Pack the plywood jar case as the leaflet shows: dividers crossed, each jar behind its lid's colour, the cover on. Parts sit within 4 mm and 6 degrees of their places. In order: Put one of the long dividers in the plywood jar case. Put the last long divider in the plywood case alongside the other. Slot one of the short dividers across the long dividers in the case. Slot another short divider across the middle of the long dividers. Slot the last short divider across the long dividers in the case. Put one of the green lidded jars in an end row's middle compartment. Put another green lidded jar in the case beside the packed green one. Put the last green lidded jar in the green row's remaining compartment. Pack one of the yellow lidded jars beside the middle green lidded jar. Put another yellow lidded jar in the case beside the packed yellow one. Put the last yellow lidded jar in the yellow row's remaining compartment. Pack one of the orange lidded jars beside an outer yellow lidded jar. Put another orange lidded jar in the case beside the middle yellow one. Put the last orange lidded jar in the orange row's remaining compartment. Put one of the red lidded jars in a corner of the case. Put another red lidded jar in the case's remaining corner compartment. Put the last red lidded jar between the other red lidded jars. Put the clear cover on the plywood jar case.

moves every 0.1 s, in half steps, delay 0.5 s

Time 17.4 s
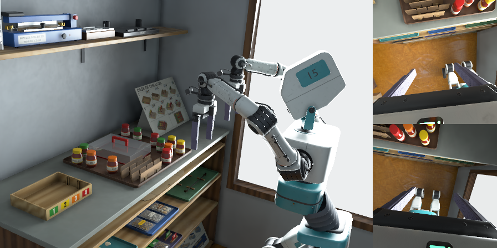C519 R568649714500600500547500588128e638598734 L527654629500600500547500588128e572605572

hold
R500496500 L500496500
R500488500e500488500 L500488500e500488500
R500476500e500474500 L500476500e500476500
R500466500e500464500 L500466500e500464498
R500458500e500460500 L500458500e500460500
R500448500e498458498 L500448500e501456504
R500452500e498460498 L500452500e502456502
R500460500e500460500 L500458500e500458500
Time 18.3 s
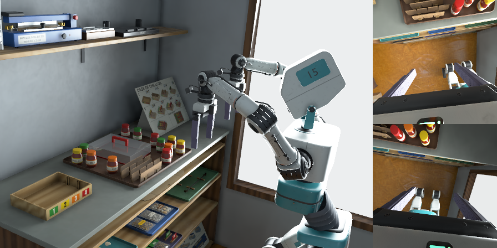C519 R568647714500600500547500588128e638597734 L527652629500600500547500588128e572604572

R500462500e500460500 L500462500e500460500
R500460500e500460500 L500460500e500460500
R500458500e500460500 L500458500e500460500
R500460500e500460500 L500460500e500460500
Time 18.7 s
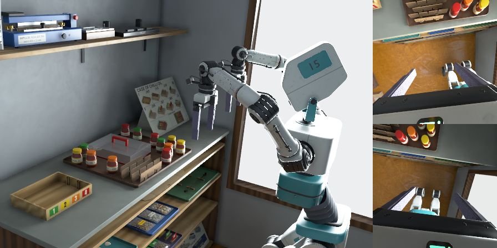C519 R568637714500600500547500588128e638589733 L527641629500600500547500588128e572596572

R500460500e500460500 L500462500e500460500
R500460500e500460500 L500460500e500460500
R500460500e500460500 L500460500e500460500
R500462500e500460500 L500462500e500460500
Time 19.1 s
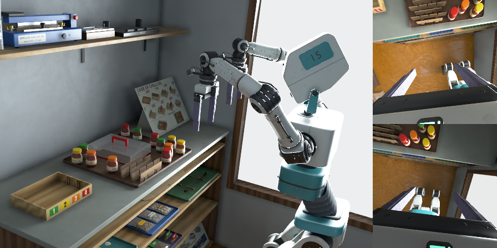C519 R568629714500600500547500588128e638580733 L527634629500600500547500588128e573587572

R500460500e500460500 L500460500e500460500
R500460500e500460500 L500460500e500460500
R500462500e500460500 L500462500e500460500
R500462500e500460500 L500462500e500460500
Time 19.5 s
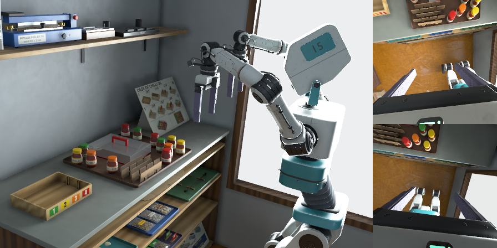C519 R568619714500600500547500588128e638571733 L527624629500600500547500588128e573578572

R500466500e502460502 L500466500e498462498
R500474500e501462504 L500474500e497466495
R500488500e501478504 L500488500e499480496
hold
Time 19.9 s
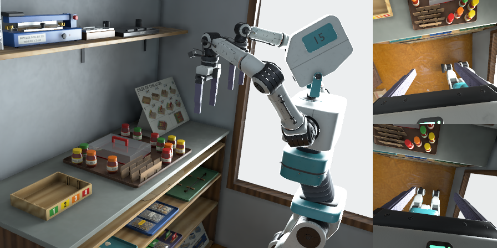C519 R568610714500600500547500588128e638562733 L527615629500600500547500588128e573569572

hold
hold
hold
R500498500 L500498500
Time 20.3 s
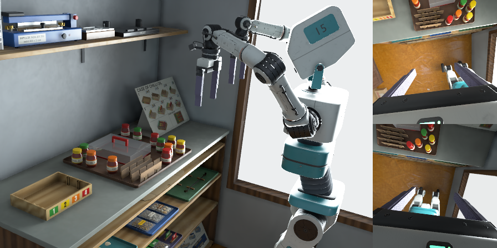C519 R568604714500600500547500588128e638554734 L527608629500600500547500588128e572561572

B500500504
B500500513
B500500526
B500500539
L501500496 B500500550
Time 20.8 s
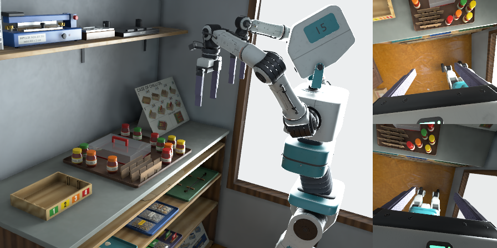C519 R568604714500600500547500588128e638553734 L527609629500600500547500588128e572560572

R498500498 L501500496 B500500559
B500500566
B500500572
R500498498 B500500575
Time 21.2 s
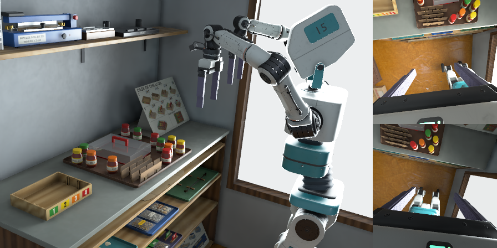C519 R565604710500600500544500590128e635553733 L528608624500600500544500590128e575560569

B500500575
B500500573
B500500569
B500500563
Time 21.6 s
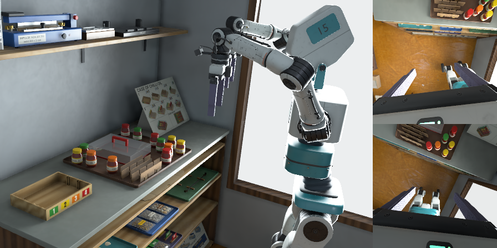C519 R554604690500600500525500597128e620553728 L536609598500600500525500597128e591560555

B500500554
B500500544
R500500502 B500500533
B500500520
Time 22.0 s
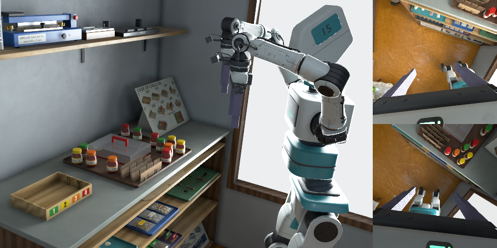C519 R548604666500600500502500600128e603553717 L550609572500600500502500600128e613560543

R500500502 L498500502
R499500504 B506500501
B516500500
B528500500
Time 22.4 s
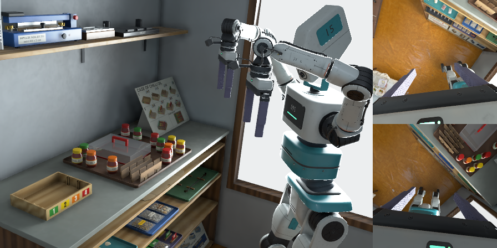C519 R546604649500600500487500599128e592553707 L563609556500600500487500599128e632560537

B538500500
B546500500
L498500502 B553500500
B559500501
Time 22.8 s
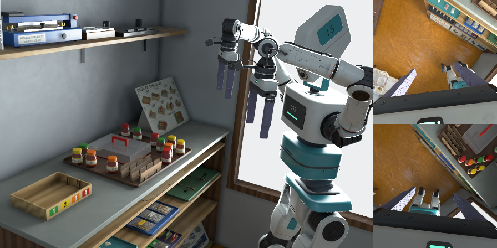C519 R545603647499600500484500599128e589553705 L564608554500600500484500599128e635560536

B563500501
B566500501
B566500500
B565500500
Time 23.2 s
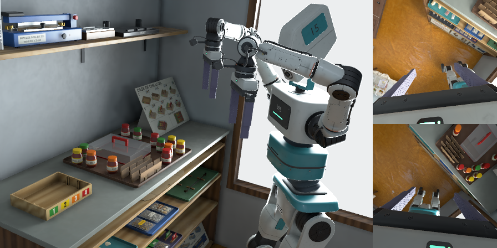C519 R527604644499600500484500599128e574553703 L546608551500600500484500599128e620560534

B562500500
B557500501
B551500501
B543500500
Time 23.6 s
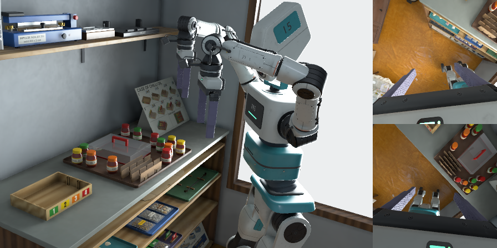C519 R499604639500600500484500599128e547553699 L519608547500600500484500599128e593560530

B534500500
B524500500
B514500500
B505500498
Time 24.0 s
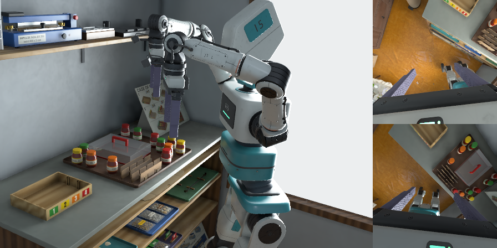C519 R473604635500600500484500599128e520553694 L492609543500600500484500599128e566560526

B500500493
B499500484
B500500473
B501500464
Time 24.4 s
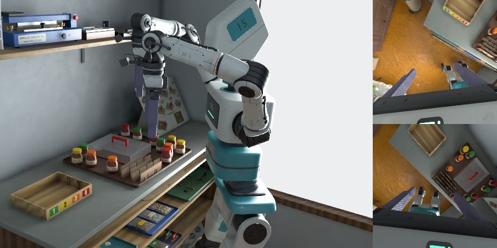C519 R460604633500600500484500599128e504553692 L479609541500600500484500599128e550560523

L498500502 B501500455
R502500502 L500500502 B500500447
R502500502 L500500502 B500500440
B500500434
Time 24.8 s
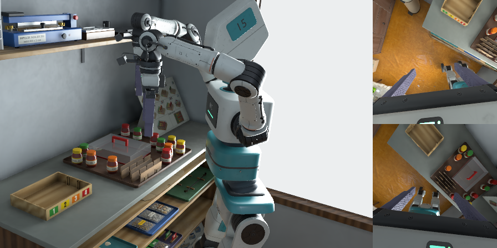C519 R460604636500600500487500599128e505553693 L476608543500600500487500599128e547560523

R500500502 B500500429
L500500502 B500500425
B500500422
B500500421
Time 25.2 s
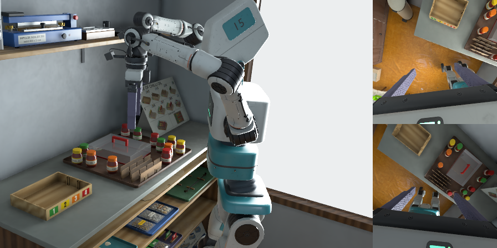C519 R461604652500600500502500600128e513553701 L463608558500600500502500600128e532560527

B500500421
B500500421
B500500423
L500500500 B500500427
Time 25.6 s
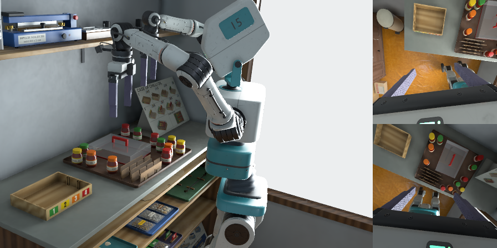C519 R468604676500600500524500597128e529553712 L449608584500600500524500597128e510560538

B500500432
B500500437
B500500444
L500500498 B500500451
